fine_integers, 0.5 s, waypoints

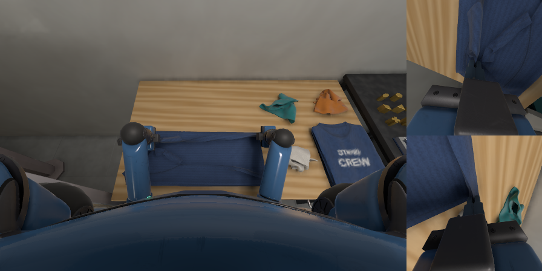R 457 -287 855, 51 1 -86, 86 1 51, 4. L 399 222 911, 33 0 -94, -94 -1 -33, 4. Base. Head 0 63. Camera 93 0 1563, 46 0 -89, 0 -100 0
45717,-28660,85519,19112,19361,5279,449,39914,22187,91076,-20445,20290,-3453,361,0,0,0,14,10981

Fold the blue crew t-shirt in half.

43691,-28668,84409,18648,18895,5915,0,34515,22176,88026,-21122,20965,-2288,129,-3,4,0,16,10982
